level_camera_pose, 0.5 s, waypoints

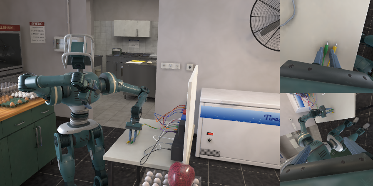R -256 359 1317, 18 62 76, -18 78 -60, 110. L -37 746 1612, -10 95 -30, -96 -1 29, 22. Base. Camera 771, 1 24 97, 100 -2 0
R436590579518562576482578440110 L491687653490595470404499529022 B500500500

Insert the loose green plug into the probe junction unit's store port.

L492687652490595469404499529022
